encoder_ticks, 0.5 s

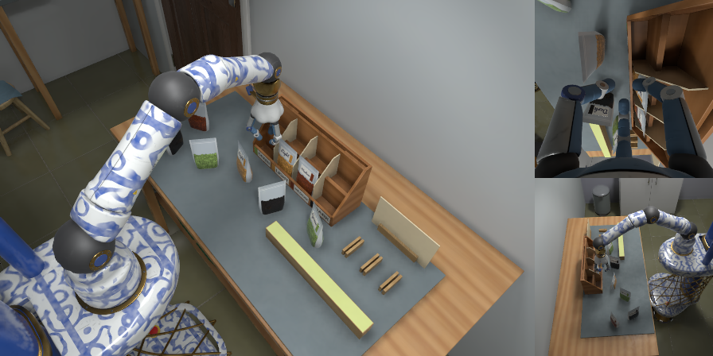R joints -7 50 5 68 -4 62 51, 637 102 184, 1 1 -100, 79 -62 0, 30, tips 0 -23 147, 20 11 147, -20 12 147. Torso joints 565. Base. Camera 65 -529 1078, 41 45 -79, 74 -67 0
1971,2616,2111,2824,1998,2748,2623,30,0,-23,147,20,11,147,-20,12,147,565,0,0,2048

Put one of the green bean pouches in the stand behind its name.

1838,2544,2023,2966,2079,2673,3052,30,0,-23,147,20,11,147,-20,12,146,565,0,0,2048
